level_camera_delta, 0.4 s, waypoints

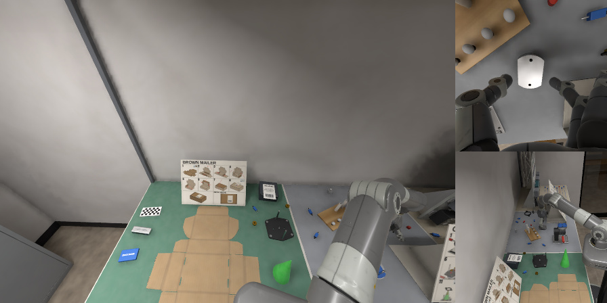R 772 835 383, 3 100 -1, 98 -3 -21, 70, tips 0 -48 176, 30 122 159, 0 45 178, -30 118 163. Base. Camera 903, 0 62 79, 100 0 0

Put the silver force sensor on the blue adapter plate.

R500541500500500500501t500500500i500503497m500500500r500503497 B500500500
